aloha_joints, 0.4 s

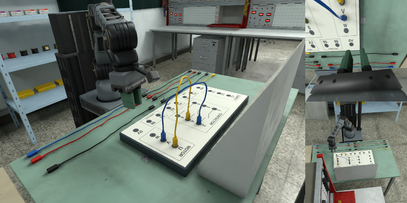R joints 29 27 74 2 75 -37, 521 -246 168, 7 1 -100, 12 -99 0, 22. Torso joints 341. Base. Camera 906 -589 431, -59 66 -46, 76 64 -5
[0.506, 0.474, 1.300, 0.043, 1.310, -0.641, 0.23, 0.341, 0.000, 0.000, 0.000]

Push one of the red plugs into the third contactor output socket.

[0.483, 0.409, 1.418, -0.035, 1.407, -0.344, 0.23, 0.341, 0.000, 0.000, 0.000]
